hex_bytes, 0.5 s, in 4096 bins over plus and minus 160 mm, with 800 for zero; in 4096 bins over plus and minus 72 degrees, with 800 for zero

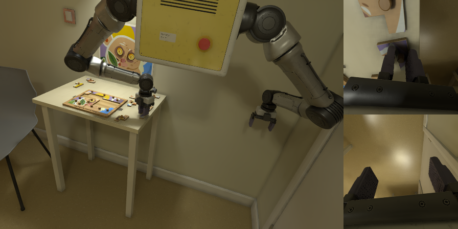R 566 533 947, 0 100 0, 98 0 -21, 94. L -75 559 986, 0 100 0, 81 0 -59, 22. Base. Camera 1340, 7 49 87, 99 -14 0

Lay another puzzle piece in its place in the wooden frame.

8008008008008008000007FF7FD80C800800800FC9800800800
